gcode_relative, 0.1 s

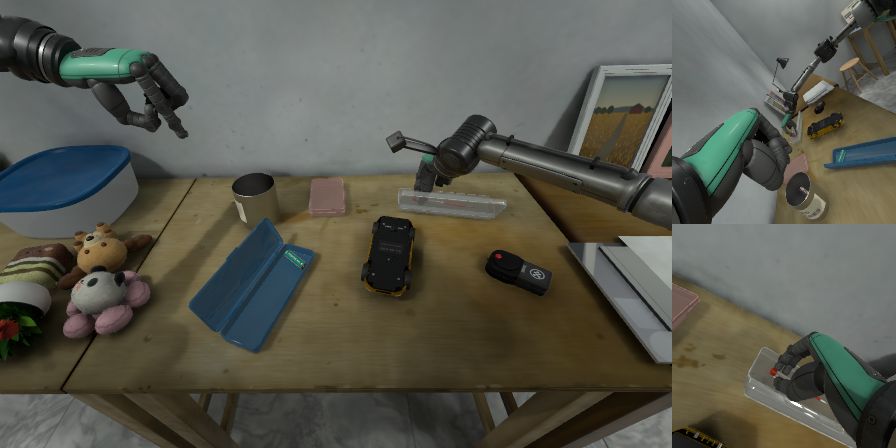R 758 -129 29, 8 9 -99, 99 -12 7, 8, tips 15 35 124, 23 57 126, 6 58 125, -10 43 56, -22 42 51. L 603 264 244, 7 -49 -87, -7 87 -49, 0, tips 21 -44 81, 17 -48 125, 6 -43 74, -10 -40 66, -23 -39 60. Base. Head 5 25. Camera 222 7 418, 74 7 -67, 8 -100 -2

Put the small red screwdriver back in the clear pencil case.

T1 G91 G1 X-0.1 Y-0.2 Z-2.3 A0.0 B0.0 C0.0 S0.0
